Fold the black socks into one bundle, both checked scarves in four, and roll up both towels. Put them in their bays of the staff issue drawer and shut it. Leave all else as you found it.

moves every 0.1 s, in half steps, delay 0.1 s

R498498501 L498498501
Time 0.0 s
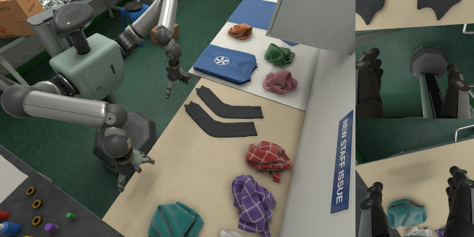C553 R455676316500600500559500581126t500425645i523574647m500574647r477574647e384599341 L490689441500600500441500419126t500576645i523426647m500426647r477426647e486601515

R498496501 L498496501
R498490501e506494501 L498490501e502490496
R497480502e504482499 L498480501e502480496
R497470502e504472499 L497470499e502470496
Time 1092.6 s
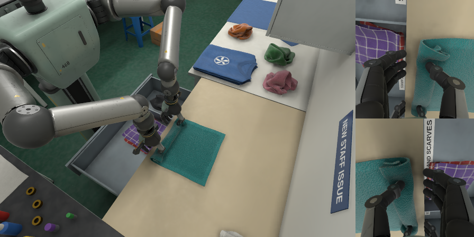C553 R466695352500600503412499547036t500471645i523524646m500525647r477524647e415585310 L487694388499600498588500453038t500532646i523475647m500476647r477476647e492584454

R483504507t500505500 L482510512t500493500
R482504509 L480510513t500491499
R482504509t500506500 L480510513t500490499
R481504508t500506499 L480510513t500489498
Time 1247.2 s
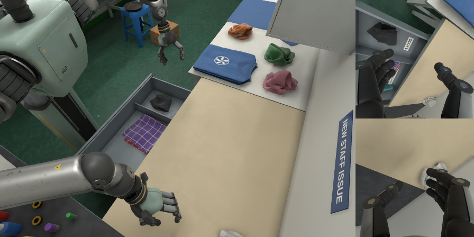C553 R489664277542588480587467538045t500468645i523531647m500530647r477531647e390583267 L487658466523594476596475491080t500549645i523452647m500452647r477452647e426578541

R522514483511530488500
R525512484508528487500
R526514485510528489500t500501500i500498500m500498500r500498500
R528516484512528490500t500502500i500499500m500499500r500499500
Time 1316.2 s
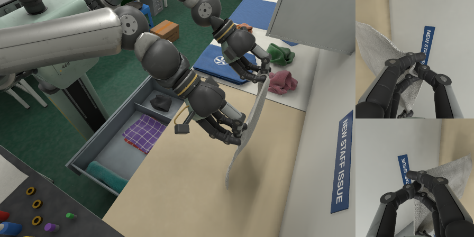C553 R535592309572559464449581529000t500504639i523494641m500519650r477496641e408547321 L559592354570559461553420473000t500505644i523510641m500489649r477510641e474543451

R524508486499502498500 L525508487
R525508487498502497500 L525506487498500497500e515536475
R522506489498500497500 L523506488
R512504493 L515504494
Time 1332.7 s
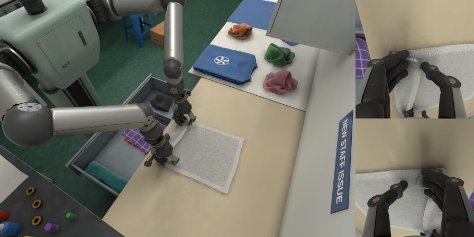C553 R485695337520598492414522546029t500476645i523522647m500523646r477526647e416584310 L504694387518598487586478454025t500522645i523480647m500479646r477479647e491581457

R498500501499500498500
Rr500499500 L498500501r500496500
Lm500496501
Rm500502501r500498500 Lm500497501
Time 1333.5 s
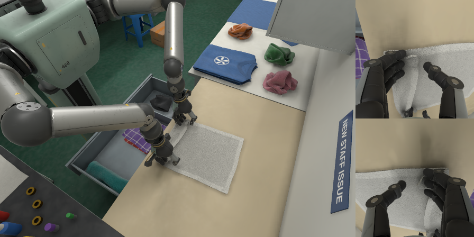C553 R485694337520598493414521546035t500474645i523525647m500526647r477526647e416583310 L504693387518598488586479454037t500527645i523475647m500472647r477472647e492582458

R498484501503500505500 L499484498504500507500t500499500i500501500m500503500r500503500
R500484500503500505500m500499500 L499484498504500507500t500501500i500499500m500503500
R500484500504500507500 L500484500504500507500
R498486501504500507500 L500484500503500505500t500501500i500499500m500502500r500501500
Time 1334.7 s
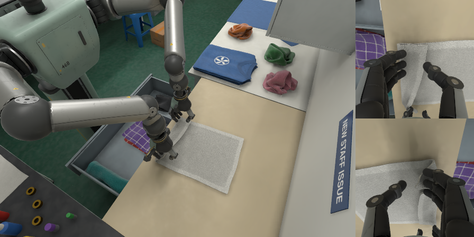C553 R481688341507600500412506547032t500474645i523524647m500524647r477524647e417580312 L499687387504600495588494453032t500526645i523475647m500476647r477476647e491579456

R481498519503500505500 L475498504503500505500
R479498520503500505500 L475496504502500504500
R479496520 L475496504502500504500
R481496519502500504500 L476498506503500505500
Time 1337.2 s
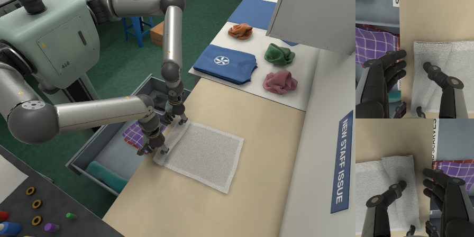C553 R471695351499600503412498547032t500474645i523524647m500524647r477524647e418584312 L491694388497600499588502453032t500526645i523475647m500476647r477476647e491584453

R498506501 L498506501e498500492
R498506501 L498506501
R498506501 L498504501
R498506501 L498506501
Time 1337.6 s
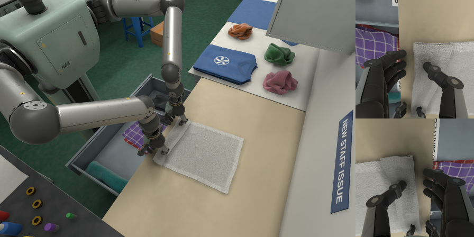C553 R471696351499600503412498547032t500474645i523524647m500524647r477524647e418585312 L491695388497600499588502453032t500526645i523475647m500476647r477476647e491584452

R496506502 L496506502
R493506504t500499500 L493506504
R488504507 L488504507
R484504508 L486504507
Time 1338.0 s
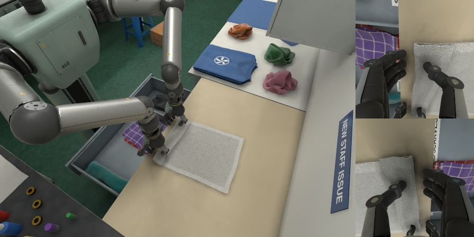C553 R470697351500600503412499547033t500474645i523524647m500524647r477524647e418585312 L490696388498600499588501453033t500526645i523475647m500476647r477476647e491584452

R482504509 L484504508
R482504509t500502500 L485504510
R481504508 L485504510t500498501
R481504508t500503500 L484504508
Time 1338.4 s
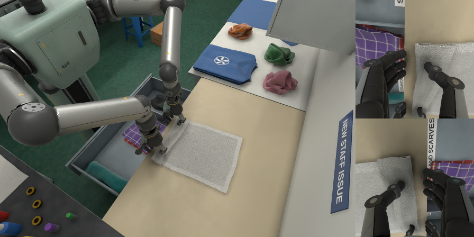C553 R468697353500600503412499547035t500472645i523524647m500524647r477524647e417585311 L488696390498600499588501453034t500528645i523475647m500476647r477476647e491584454

R483504507t500504500 L482504509t500497500
R484504508 L482504509t500496500
R482504509t500505500 L485504510t500495500
R482504509 L485504510
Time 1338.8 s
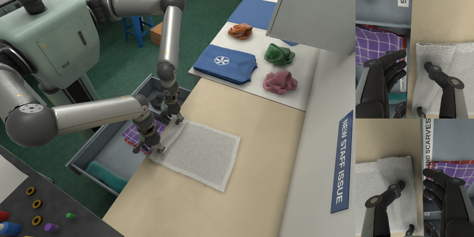C553 R465697354500600503412499547034t500472645i523524647m500524647r477524647e416585311 L485696391498600498588501453035t500528646i523475647m500476647r477476647e491584455

R481504508t500505500 L485504510t500495499
R481504508 L484504508
R482504509 L482504509
R484504508t500504499 L482504509t500496499
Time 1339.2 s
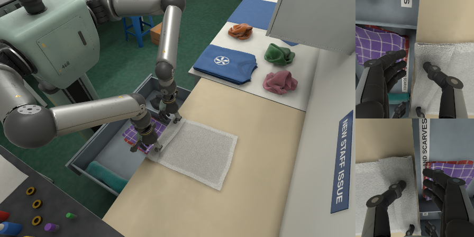C553 R463696355500600503412499547032t500474645i523524647m500524647r477524647e416585310 L483696392498600499588501453032t500526645i523475647m500476647r477476647e491584456

R482504509 L484504508
R481504508 L484504508501502502500
R483504507 L485502510
R484504508501498502500 L485502510t500498500
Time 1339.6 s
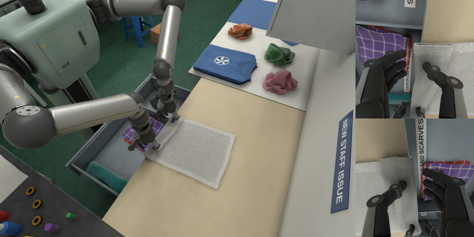C553 R460697357500600503412499547031t500475645i523524647m500524647r477524647e415586309 L481696393498600498588501453031t500525645i523475647m500476647r477476647e491584457

R484504508 L484504508
R487504505t500502500 Lt500499500
Rt500501500
Lt500499500
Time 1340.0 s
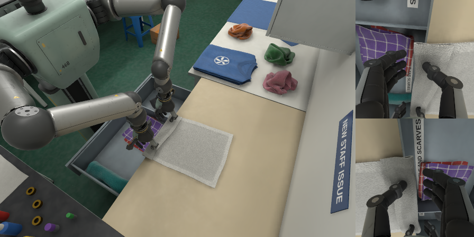C553 R458697358500600503412499547031t500475645i523524647m500524647r477524647e415586309 L479696394498600498588501453031t500524645i523475647m500476647r477476647e492584457

hold
R495504503500500500500 L496502505500500500500t500499500
R495504503496500493500t500501500 L493504504496500493500t500501500
R493506504493502486500t500500499i500501500 L493508504493500486500
R493508504491502482500t500499500e500496500 L493508504490498481500t500501500
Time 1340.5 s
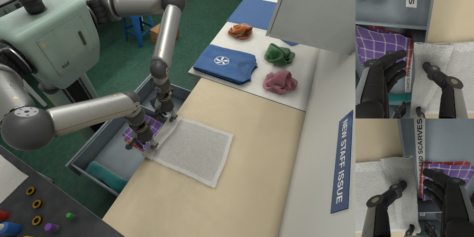C553 R458697358504600501412504547031t500475645i523524647m500524647r477524647e415586308 L479696395502600496588497453031t500525645i523475647m500476647r477476647e492584458

R493508504490500481500m500501500r500501500e505502504 L493508504489498479500t500502500i500499500m500499500r500499500
R493506504489500479500t500499500e505504504 L494508505490500481500
R495506503490500481500t500498500i500501500m500502500 L495508503490500481500t500503501m500498500r500498500
R495506503490500481500t500498500r500501500 L495508503490500481500i500499500r500499500
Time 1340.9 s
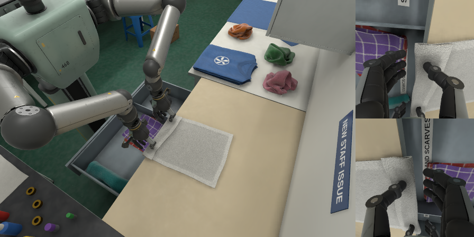C553 R457698358519598493414520547033t500474644i523525647m500525647r477525647e415585309 L478698395517598488587479454033t500526644i523475647m500475647r477475647e492585459

R496506502490500481500t500498501 L497506504491500482500
R496506502490500481500 L498506501491500482500e498504488
R497506504491500482500t500500501m500499500r500499500 L498508501490500481500i500501500m500501500r500501500
R499506503490500481500 L498506501489500479500
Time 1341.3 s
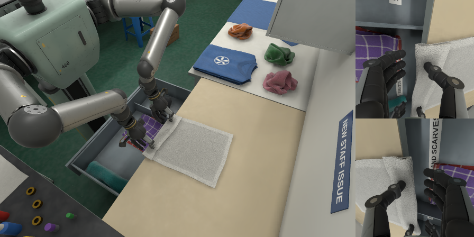C553 R457699358533593485418536544036t500473645i523525647m500526647r477526647e417587311 L478699395530593481583464456035t500527645i523474647m500474647r477474647e492586457

R498506501490502481500 L498508501490500481500
R498506501490502481500 L500508500490498481500e497532486
R499506503490500481500t500502500i500498500m500498500r500498500 L500506500490498481500t500499500i500502500m500502500r500502500e498544492
R499504503492500484500t500503500r500499500 L500504500492500484500t500498500i500501500
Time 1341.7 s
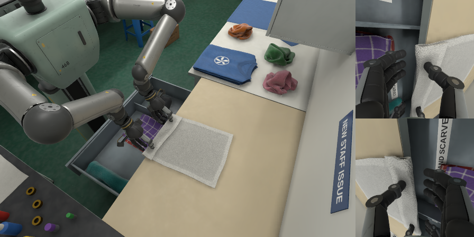C553 R457701358546586478425551542034t500473645i523526647m500525647r477525647e420590315 L478700395544586474577449461035t500527645i523475647m500475647r477475647e491590453

R501500502494500489500t500507498i500496499m500497499r500497499 L500502500493500488500t500493498i500503499m500504499r500504499
R502500499495500491500t500503500i500497500m500497500r500497500 L502500499494500489500t500497500i500503500m500503500r500503500
R502500499494500489500t500504499r500498500 L502502499496500488500t500497500i500502500
R500500500494500489500t500510497i500495499m500495499r500495499 L500502500494498489500t500490498i500505499m500505499r500505499
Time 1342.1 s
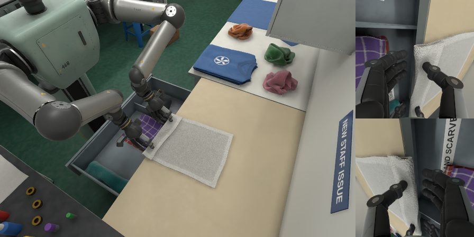C553 R458701358553581474430559539028t500477645i523522646m500522646r477522646e423593319 L479700395552580470571440463028t500524644i523478646m500478646r477479646e491595451

R500500500494500489500t500502500i500498500m500498500r500498500 L502500499494498489500t500499500i500502500m500502500r500502500
R500498500t500503500i500496500m500496500r500496500 L502498499t500496500i500504500m500504500r500504500
R500496500t500502500i500498500m500498500r500499500 L499496498t500499500i500500501m500501500r500501500
R502494499501500502500t500499501i500500501m500500501r500500501 L501496497501500502500t500491498i500504499m500504499r500504499
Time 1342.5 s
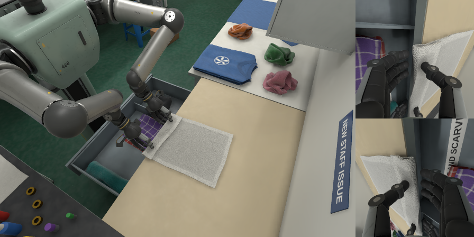C553 R458701357558576472433564537021t500480644i523519646m500519646r477519646e425596322 L479700395556576468568435465022t500521644i523481646m500482646r477482646e490598447

R502494499t500502501i500497500m500497500r500498500 L502496499t500499501i500502500m500502500r500502500
R502494499502500504500t500503501i500496500m500496500r500496500 L502494499502500504500t500497501i500505500m500504500r500504500
R502494499i500495500m500495500r500495500 L502494499t500498501r500503501
R502494499502500504500t500504500i500495500m500495500r500496500 L502494499502500504500t500496500i500504500m500504500r500504500
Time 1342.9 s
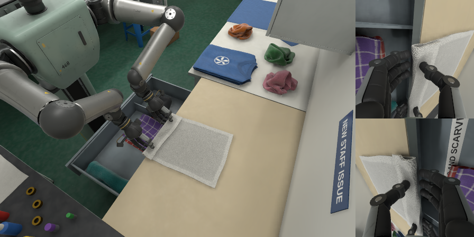C553 R459700357556578473432563538016t500482645i523516646m500516646r477516646e425594321 L480699394555578469569437465015t500518644i523484646m500485646r477485646e490597449

R502496499503500505500t500505500i500495500m500495500r500496500 L502496499503500505500t500496500i500505500m500504500r500504500
Rt500505500r500495500 Lt500496500m500504500r500504500
Rt500508497i500496499m500495499r500496499 L499498498t500497500i500501500m500502500r500501500
Rt500517493i500491497m500491497r500492497 Lt500490496i500504498m500506498r500505498
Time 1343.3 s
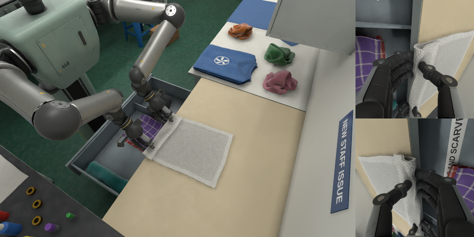C553 R460699357555580474430560539008t500486645i523511647m500512647r477511646e423592319 L480699394553580470571439464011t500516645i523489647m500487647r477489647e491595451

R498498501t500519491i500490496m500489496r500491496 Lt500482492i500509497m500510496r500509497
Rt500515493i500493497m500491496r500494498 Lt500480490i500510496m500511495r500510496
Rt500520490i500493497m500487495r500493498 Lt500480489i500509496m500512495r500509496
Rt500520489m500486495r500494498 Lt500481490i500507497m500513495r500507497
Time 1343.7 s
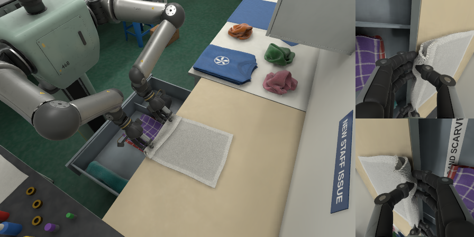C553 R460699357555580474430560539004t500490644i523504644m500511647r477505644e423592319 L481698394553579470571439464004t500510643i523496644m500489646r477496644e491595451

Ri500494497m500485494r500494497 Li500505498
Rt500520489i500495498
Rr500494498
Rr500495498 Lt500481490
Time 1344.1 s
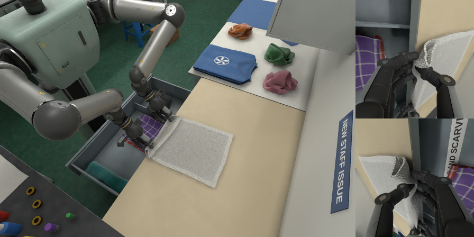C553 R460699357555580474430560539003t500491644i523501643m500511647r477503644e423592319 L481698393553579470571439464003t500509643i523499643m500489646r477498643e491595451

hold
R496498502499500498500 L495498503500500500500
R498492501 L495494503499500498500
R497490499496500497500 L496490502498500496500
R497488499495500496500e507494514 L498488501497500495500
R498488501t500520489m500484494e509492509 L498488501i500503499m500514495
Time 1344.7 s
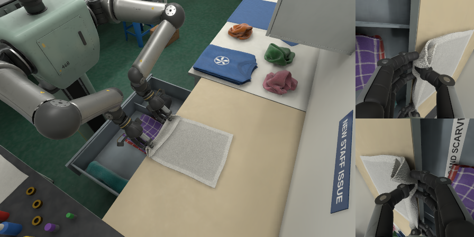C553 R460698357556579473431562538003t500491644i523500643m500512647r477503644e424592320 L480697394554578469570438464002t500508643i523499643m500488646r477498643e491594450

R499486503498502496500 L498488501498500496500r500505498
R500486500501502502500i500497499r500495498 L500486500501500502500
R501488497506500511500 L503486501506500511500
R502486495508500516500 L504486498508500516500i500502499
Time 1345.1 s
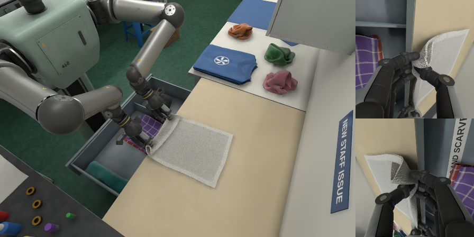C553 R460695357556578472432563538002t500492644i523499643m500512647r477503644e425590321 L481695394555578468569437465002t500508642i523500642m500488646r477498643e490593450

R503486496509500518500t500520489 L504488498509500518500
R504486495509500518500r500494497 L505486497509500518500
R506486495509498518500 L506486499510500519500
R506486495511498517500 L505486497510500519500
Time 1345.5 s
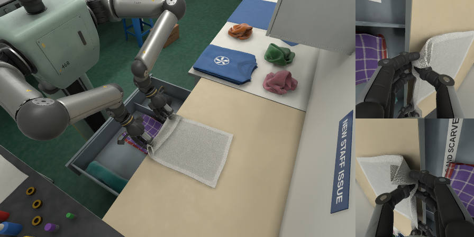C553 R461693356546586477425551542002t500492643i523499643m500512647r477503644e419585314 L482693393544586474576449461002t500507642i523500642m500487647r477498644e492588457

R506488495511500517500 L507488496509500518500
R506488495510500519500i500497499 L507488496509500518500
R506488495510500519500 L508488498509500518500m500516494
R506488495510500519500 L508488498510500519500
